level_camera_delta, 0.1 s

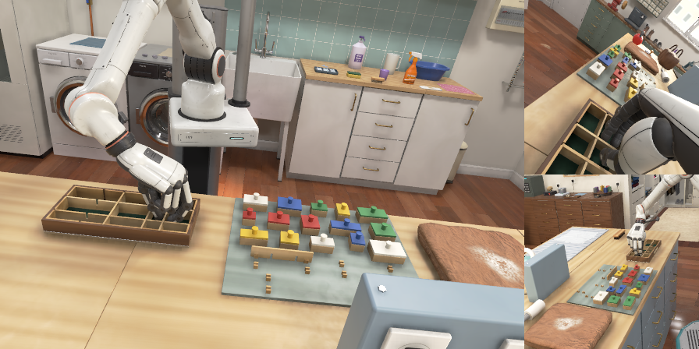R -170 537 735, 4 100 0, 100 -4 -2, 10, tips 21 51 176, 33 82 177, 9 83 178, -14 60 84, -31 56 76. Base. Camera 579, 6 48 88, 99 -12 0

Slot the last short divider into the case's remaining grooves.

R500489501500500500502t501499501i501501501m500500500r500498506l500500505 B500500500
